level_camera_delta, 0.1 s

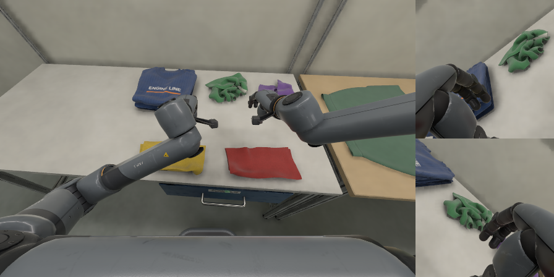R 174 413 404, -3 97 26, -11 -26 96, 52, tips 17 13 123, 27 81 124, 6 81 124, -16 81 121. L -57 418 387, 0 97 24, 0 24 -97, 52, tips 17 -13 123, 27 -81 125, 6 -81 124, -16 -82 121. Base. Head 0 55. Camera 1402, 0 82 57, 100 0 0

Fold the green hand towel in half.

R500500500500500500501t500500500i500500500r500500500 L500500501500500500501t500500500i500500500m500500500r500500500 B558500506
